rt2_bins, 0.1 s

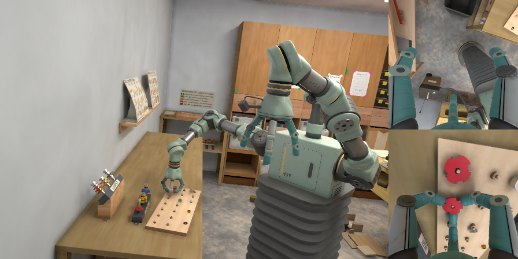R 250 -598 19, 0 0 -100, -25 97 0, 30, tips 0 -24 131, 20 11 131, -20 11 131. L 562 113 503, 0 0 -100, 0 -100 0, 142, tips 0 82 147, 71 -41 147, -71 -41 147. Base. Camera 1254 513 711, -69 -69 -22, -72 69 10

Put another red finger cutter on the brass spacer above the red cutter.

0 128 128 135 128 128 128 227 128 128 128 128 128 128 128 128 128 128 128 128 128 128 128 0 128 128 128 128 128 128 128 128 128 128 128 128
